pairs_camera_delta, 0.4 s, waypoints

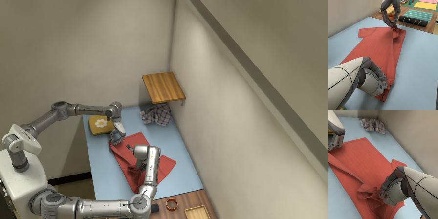R -152 353 1885, -39 78 49, 59 -20 78, 0, tips 19 50 131, 22 63 136, 6 59 135, -11 54 132. L -337 213 2066, -55 76 35, -82 -56 -6, 0, tips 19 -51 131, 22 -64 136, 6 -60 135, -11 -56 131. Base. Camera 2435, 7 -73 -68

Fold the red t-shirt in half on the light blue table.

R: position x=+13 y=+15 z=+25 rotation rx=-0.9 ry=-1.7 rz=+1.1 thumb thumb_x=+2 thumb_y=+23 thumb_z=-12 index index_x=-1 index_y=-21 index_z=-9 middle middle_x=+0 middle_y=-9 middle_z=-4 ring ring_x=+0 ring_y=+0 ring_z=+0 | L: position x=+4 y=+4 z=+8 rotation rx=-1.9 ry=-2.4 rz=+2.3 thumb thumb_x=+2 thumb_y=-21 thumb_z=-11 index index_x=-1 index_y=+21 index_z=-9 middle middle_x=+0 middle_y=+9 middle_z=-4 ring ring_x=-1 ring_y=+0 ring_z=+0 | base forward=+0 left=+0 turn_left=+0.0
